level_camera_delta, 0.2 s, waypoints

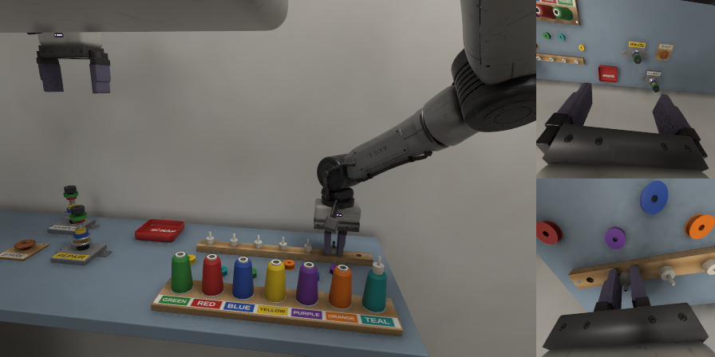R 155 344 671, 0 100 0, -99 0 12, 17. L -365 10 654, 0 100 0, -98 0 20, 94. Base. Camera 378, 1 27 96, 100 -2 0

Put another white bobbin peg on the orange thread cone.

R500494500500500500493 L501500500 B501500500
